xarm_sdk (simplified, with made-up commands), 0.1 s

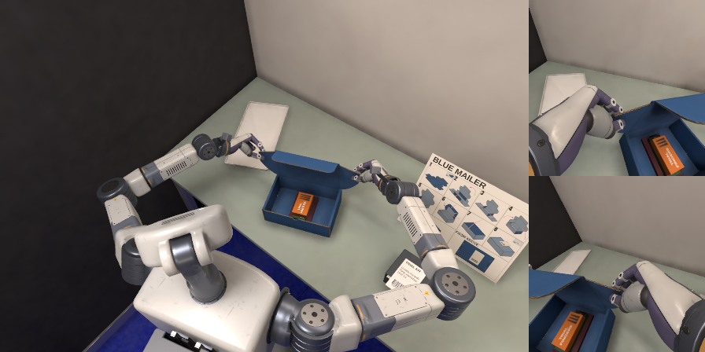R 649 -159 185, -4 74 -67, 100 5 0, 0, tips 15 41 124, 23 54 125, 5 54 125, -10 41 57, -21 41 52. L 634 177 184, 3 -74 -67, -100 -5 0, 0, tips 16 -38 124, 25 -50 125, 7 -51 125, -9 -41 57, -21 -40 52. Base. Camera -152 -334 1352, 49 32 -81, 40 -91 -12
right.set_servo_cartesian([649.3, -158.8, 185.3, 179.8, -48.2, 93.3])
right.set_gripper_position(0)
right.move_thumb(14.7, 40.6, 124.0)
right.move_index(23.1, 53.6, 124.8)
right.move_middle(5.2, 53.5, 125.0)
right.move_ring(-9.6, 41.1, 57.0)
right.move_little(-21.5, 40.7, 51.6)
left.set_servo_cartesian([633.9, 176.9, 183.8, 179.6, -47.9, -86.9])
left.set_gripper_position(0)
left.move_thumb(15.5, -37.6, 124.0)
left.move_index(24.7, -50.2, 125.4)
left.move_middle(7.2, -51.0, 124.6)
left.move_ring(-9.5, -40.9, 57.5)
left.move_little(-21.4, -40.4, 52.0)
base.move(0.0, 0.0, 0.0)

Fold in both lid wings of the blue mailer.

right.set_servo_cartesian([646.7, -159.8, 184.2, 179.9, -47.7, 88.2])
right.move_thumb(17.0, 58.4, 117.1)
right.move_index(21.9, 46.4, 121.8)
right.move_middle(5.4, 44.8, 121.0)
right.move_ring(-10.1, 41.6, 56.4)
right.move_little(-21.2, 40.8, 51.4)
left.set_servo_cartesian([631.3, 176.0, 183.8, 179.6, -47.9, -82.1])
left.set_gripper_position(1)
left.move_thumb(17.5, -54.6, 117.0)
left.move_index(21.6, -41.2, 122.3)
left.move_middle(6.0, -43.6, 121.4)
left.move_ring(-10.5, -41.8, 56.5)
left.move_little(-21.2, -40.5, 51.8)
base.move(0.0, -0.1, 0.0)
